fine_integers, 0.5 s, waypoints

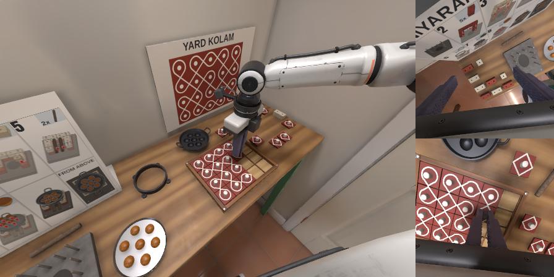R 462 -219 33, 0 0 -100, 52 -86 0, 10. L 276 430 238, 0 0 -100, 0 -100 0, 128. Base. Head -16 45. Camera 148 -22 450, 68 -19 -71, -27 -96 0
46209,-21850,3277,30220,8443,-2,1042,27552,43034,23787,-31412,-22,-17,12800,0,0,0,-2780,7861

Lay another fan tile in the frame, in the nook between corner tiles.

46209,-21850,3077,30268,8292,18,3588,27569,43045,23762,-31410,-20,-11,12800,-1,2,2,-2772,7859
